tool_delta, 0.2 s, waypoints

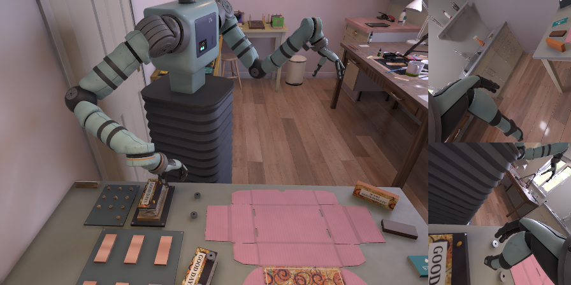R -149 601 655, -3 100 5, 78 -1 62, 39, tips 13 12 105, 20 65 106, 5 64 105. L 456 403 1060, 0 100 0, -92 0 40, 81, tips 13 10 103, 18 -89 104, 3 -90 105. Base. Camera 1519, -1 57 82, 100 3 0

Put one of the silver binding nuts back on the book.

R484535506502498454493t500506499i500497499m500497499 L500499500 B500500500
